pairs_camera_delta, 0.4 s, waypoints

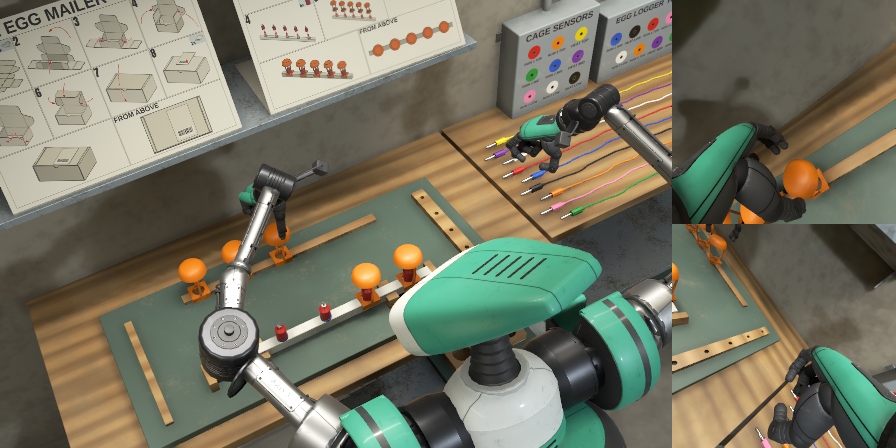R 403 -119 1646, 7 70 71, -79 -39 46, 18, tips 17 24 107, 17 70 108, 6 44 74, -10 40 66, -21 39 59. L -130 -6 1663, 8 70 71, 46 60 -65, 68, tips 15 -5 124, 23 -88 125, 6 -88 125, -10 -40 66, -22 -39 60. Base. Camera 1306, -9 -70 -71

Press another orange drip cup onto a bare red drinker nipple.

R: position x=+0 y=+0 z=+0 grip=+1 thumb thumb_x=+0 thumb_y=+0 thumb_z=+0 middle middle_x=+0 middle_y=+0 middle_z=+1 ring ring_x=+0 ring_y=+0 ring_z=+0 little little_x=+0 little_y=+0 little_z=+0 | L: position x=+0 y=+1 z=+1 rotation rx=+0.3 ry=-0.3 rz=+0.3 grip=-2 thumb thumb_x=+0 thumb_y=-2 thumb_z=+0 index index_x=+0 index_y=+1 index_z=+0 middle middle_x=-1 middle_y=-1 middle_z=+0 ring ring_x=+0 ring_y=+0 ring_z=+0 little little_x=+0 little_y=+0 little_z=-1 | base forward=+0 left=+0 turn_left=+0.0
